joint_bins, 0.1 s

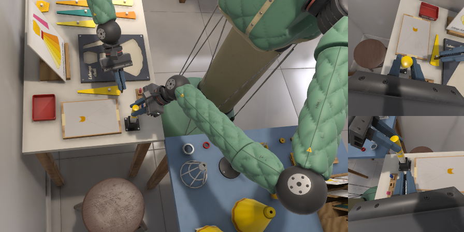R joints 89 50 -133 119 31 -4 -145, 602 -110 139, 20 74 -64, 97 -26 -1, 5. L joints 80 34 -120 124 16 -60 -89, 620 -2 142, 56 -31 -76, -48 -88 0, 24. Torso joints 828. Camera 986 332 1171, -41 -20 -89, -76 61 22

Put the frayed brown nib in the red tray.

126 130 131 128 129 125 130 0 127 128 128 127 127 129 128 0 128
